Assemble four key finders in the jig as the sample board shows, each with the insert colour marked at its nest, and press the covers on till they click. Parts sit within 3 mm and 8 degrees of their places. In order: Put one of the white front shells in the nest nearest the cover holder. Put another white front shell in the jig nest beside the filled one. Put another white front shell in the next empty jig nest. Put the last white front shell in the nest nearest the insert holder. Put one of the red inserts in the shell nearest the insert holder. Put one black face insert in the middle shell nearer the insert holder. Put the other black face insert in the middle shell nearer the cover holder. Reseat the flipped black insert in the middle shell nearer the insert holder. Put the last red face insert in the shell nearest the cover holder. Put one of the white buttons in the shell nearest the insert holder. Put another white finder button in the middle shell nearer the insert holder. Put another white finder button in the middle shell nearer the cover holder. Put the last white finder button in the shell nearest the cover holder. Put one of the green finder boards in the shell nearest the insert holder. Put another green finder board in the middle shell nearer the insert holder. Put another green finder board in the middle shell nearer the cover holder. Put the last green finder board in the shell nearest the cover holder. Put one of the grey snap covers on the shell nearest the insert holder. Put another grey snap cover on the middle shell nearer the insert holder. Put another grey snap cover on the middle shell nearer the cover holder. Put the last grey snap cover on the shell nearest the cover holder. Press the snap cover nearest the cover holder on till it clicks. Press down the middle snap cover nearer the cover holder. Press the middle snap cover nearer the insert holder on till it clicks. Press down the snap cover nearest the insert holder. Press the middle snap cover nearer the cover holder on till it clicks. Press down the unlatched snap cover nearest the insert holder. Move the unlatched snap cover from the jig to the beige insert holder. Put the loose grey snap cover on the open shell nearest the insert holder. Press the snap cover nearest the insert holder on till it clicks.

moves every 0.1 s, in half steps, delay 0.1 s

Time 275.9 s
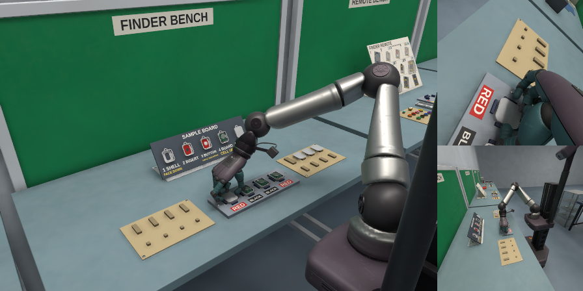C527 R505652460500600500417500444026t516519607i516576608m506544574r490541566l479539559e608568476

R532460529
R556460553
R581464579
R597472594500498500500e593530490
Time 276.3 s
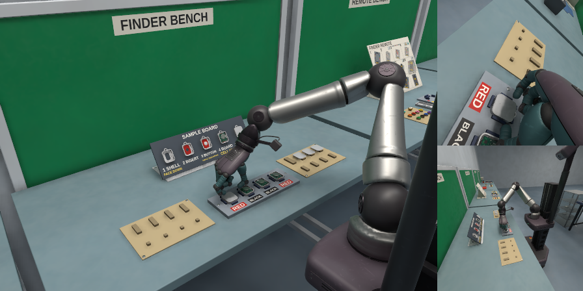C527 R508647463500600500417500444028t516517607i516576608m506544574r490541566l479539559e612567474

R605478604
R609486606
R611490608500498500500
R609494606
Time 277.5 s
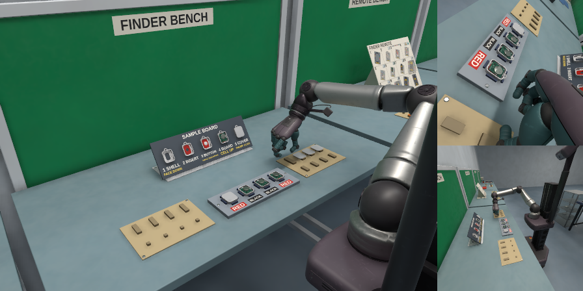C527 R558644513499600500419500442028t516517607i516577608m506544574r490541566l479539559e641583471

R570532568500498498500
R548532544
R525524522
hold
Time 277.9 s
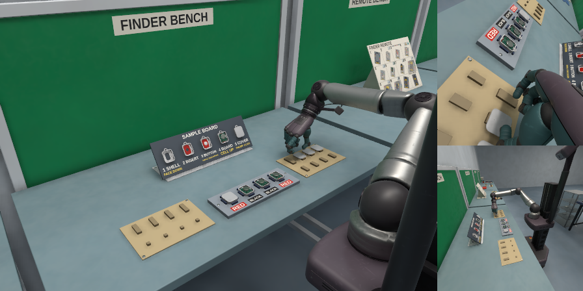C527 R570649525499600500419499441028t516517607i516577608m506544574r490541566l479539559e642589474

hold
hold
hold
R500508498502498500500t500503500i500498500
R500518500502496500500t500502500
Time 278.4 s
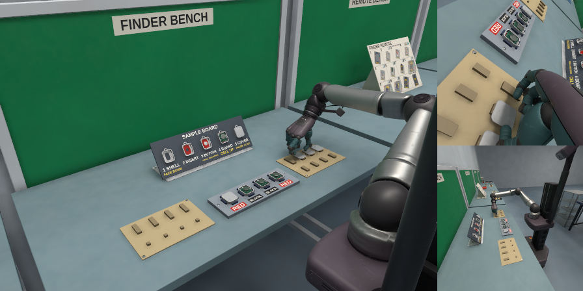C527 R572651526500600500419500441028t516517607i516577608m506544574r490541566l479539559e642590474

R500524500i500498500
R500522500t500501500i500498500
Rt500504499i500496499m500500497r500500498l500500498
Rt500501500i500500501m499500500r500500501l500500501
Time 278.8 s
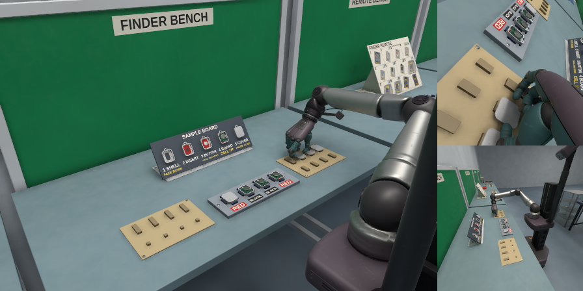C527 R572654527500600500420500440024t516519607i516574607m506544574r490541566l479539559e642592475

Rt501499500i500501500m500500501l500500501
Rt501503500i501495500
Ri501495500
Ri500495500
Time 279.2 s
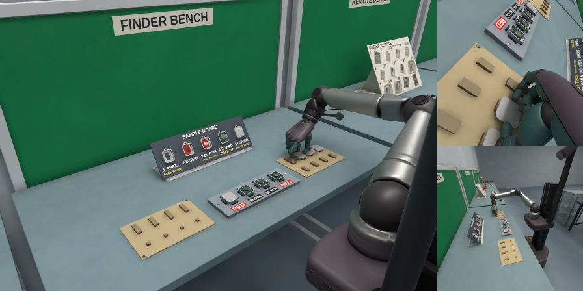C527 R572655527500600501420500439021t516521606i517571608m506544574r490541566l478539560e642592475

Rt500501500i499500500
Rt500501500i500498499m500500499r500500499l501500499
Rt500503499i501496498m500500497r500500497l501500497
R501498496
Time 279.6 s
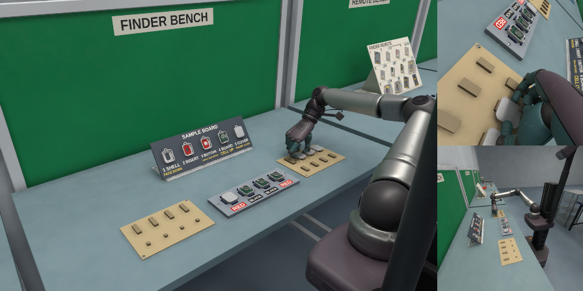C527 R572655527500600501420500439019t517523606i517569607m506544574r490541566l479539559e642592475

R499486496t500503499m500500497r500500497
R495472491i500496500m500500497r500500497l501500497
R478454474m500500497e500478490
R455446450m500500497r500500497e500470486
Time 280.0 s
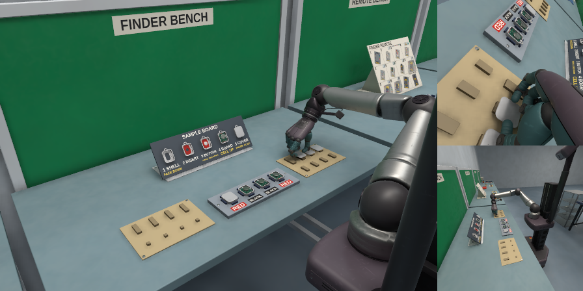C527 R571652526500600501420500439017t517524606i517568608m506544570r490540562l479539556e642591475

R431450424i501496498m500500497r500500497l500500498
R414458405
R405470394t500502499m500500497r500501498l500501498
R402478389
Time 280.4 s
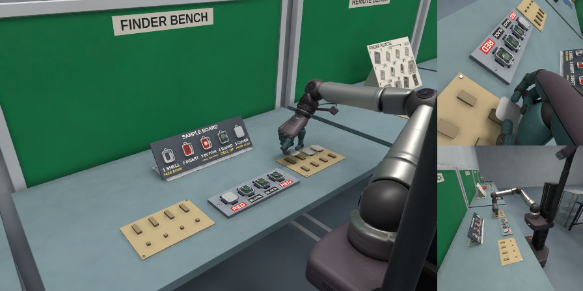C527 R561645516500600501420501439017t517524606i517569608m506544567r490540559l479539553e641586472

R400484389
R400490389m500501499r500501499l500501499e474470498
R400494389
R398498387
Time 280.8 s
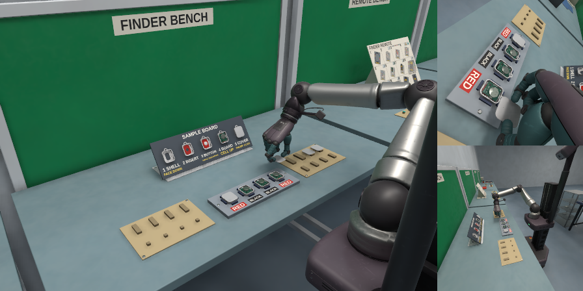C527 R545643499500600501420501439017t517524606i517569608m506544564r490542558l479541552e638579470

R398502387
R400506389
R407512396
R416518406
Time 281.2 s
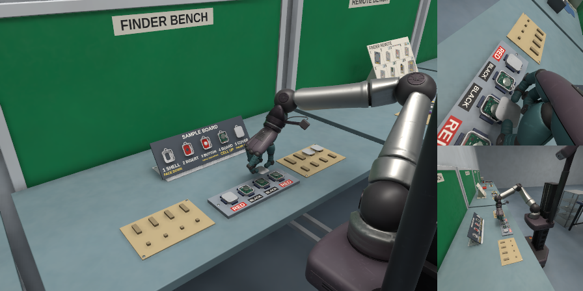C527 R529643482501600501420501439017t517524606i517569608m506545564r490542557l478541552e631574471

R435524425
R455524448
R478518470
R490510486
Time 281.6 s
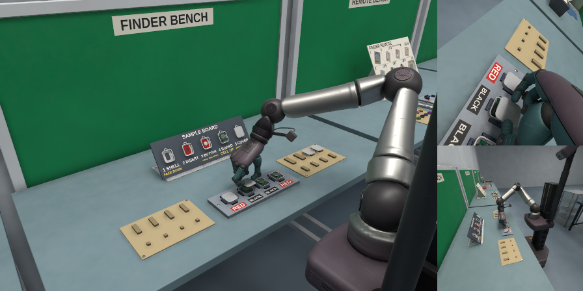C527 R519647471500600501420501440017t517524606i517569608m506545564r490542557l478541552e622571474

hold
R500500498
hold
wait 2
R500510500500502500500
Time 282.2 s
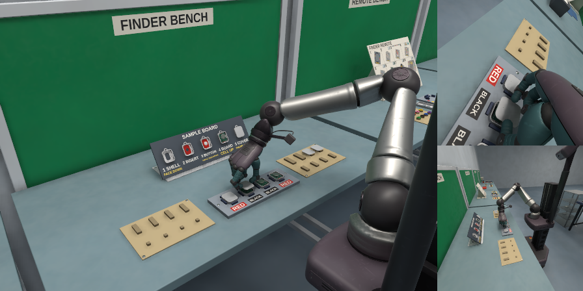C527 R518648470500600501420500440017t517524606i517569608m506545564r490542557l478541552e621571474

R500520502
R500524502498502500500
R502522502i500497499
Rt500501500i500499500
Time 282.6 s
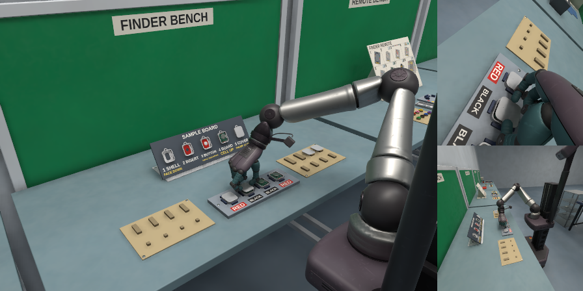C527 R518651470500600500420500440017t517524606i517569608m506545564r490542557l478541552e620572475

R502506498t500499500i500501500
Rt500496500i500503500
Rt499494500i499506500
Rt499494500i499507500m500499504r500500503l500498502
